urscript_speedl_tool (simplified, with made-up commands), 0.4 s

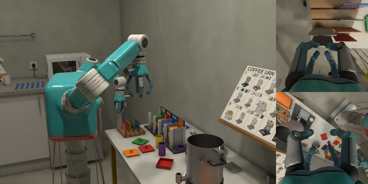R -2 305 1219, 0 100 0, -17 0 99, 60, tips 0 -37 123, 36 0 123, 0 36 123, -36 0 123. L -145 629 1979, -3 100 -1, 92 3 -40, 24, tips 0 19 123, 19 0 123, 0 -19 123, -19 0 123. Base. Camera 784, -1 24 97, 100 2 0

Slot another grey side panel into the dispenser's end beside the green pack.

right: speedl(in_tool([0.000, 0.000, 0.000, 0.00, 0.00, 0.00]), a=5)
right: rq_move(135)
right: set_thumb([0.000, 0.000, 0.000])
right: set_index([0.000, 0.000, 0.000])
right: set_middle([0.000, 0.000, 0.000])
right: set_ring([0.000, 0.000, 0.000])
left: speedl(in_tool([0.001, 0.002, 0.064, 0.00, 0.00, 0.00]), a=5)
left: rq_move(233)
left: set_thumb([0.000, -0.018, 0.000])
left: set_index([-0.018, 0.000, 0.000])
left: set_middle([0.000, 0.019, 0.001])
left: set_ring([0.017, 0.000, 0.000])
set_base([0.000, 0.000, 0.000])
